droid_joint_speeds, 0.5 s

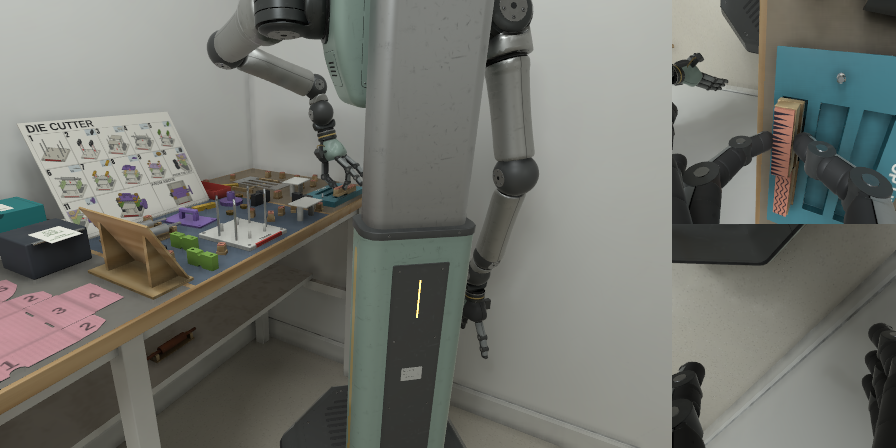R joints -17 10 -2 46 -6 -28 2, 151 -334 433, 1 -5 -100, 99 11 0, 126, tips 0 -75 145, 23 74 147, 0 74 147, -23 74 147. L joints 79 27 -106 101 -62 2 33, 412 39 871, -20 -23 -95, 61 73 -31, 13, tips 0 16 145, 23 -87 141, 0 -15 147, -23 -87 140. Torso joints 816. Base. Camera -856 308 1207, 92 -19 -34, -19 -98 2

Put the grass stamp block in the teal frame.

[0.00, 0.00, 0.00, 0.00, 0.00, 0.00, 0.00, 0.00, 0.000, 0.000, 0.000, 0.000, 0.000, 0.000, 0.000, 0.000, 0.000, 0.000, 0.000, 0.000, -0.02, -0.01, -0.01, -0.04, 0.02, -0.01, -0.03, 1.00, 0.000, 0.000, 0.000, 0.000, 0.000, 0.000, 0.000, 0.000, 0.000, 0.000, 0.000, 0.000, 0.000, 0.000, 0.000, 0.000]
